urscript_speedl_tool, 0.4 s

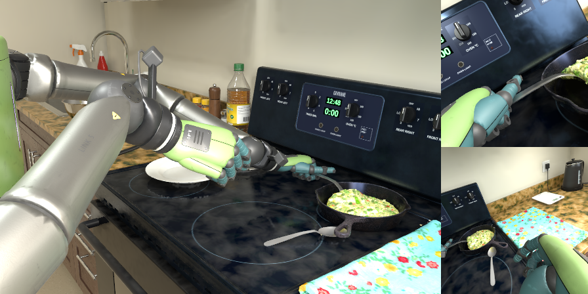R 1 241 688, 16 67 72, 98 0 -22, 40, tips 15 9 124, 15 84 125, 7 44 75, -10 41 66, -22 39 60. L 253 468 1117, 47 88 3, -78 43 -46, 0, tips 64 -96 79, 23 -47 60, 5 -45 55, -12 -42 48, -29 -45 52. Camera 468, 0 30 96, 100 0 0

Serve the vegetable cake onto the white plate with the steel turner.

speedl(in_tool([0.000, 0.000, 0.000, 0.00, 0.00, 0.00]), a=5) # right
rq_move(150) # right
set_thumb([0.000, 0.000, 0.000]) # right
set_index([0.000, 0.000, 0.000]) # right
set_middle([0.000, 0.000, 0.000]) # right
set_ring([0.000, 0.000, 0.000]) # right
set_little([0.000, 0.000, 0.000]) # right
speedl(in_tool([0.024, 0.001, 0.012, 0.00, 0.02, -0.01]), a=5) # left
rq_move(255) # left
set_thumb([0.000, 0.000, 0.000]) # left
set_index([0.000, 0.000, 0.000]) # left
set_middle([0.000, 0.000, 0.000]) # left
set_ring([0.000, 0.000, 0.000]) # left
set_little([0.000, 0.000, 0.000]) # left
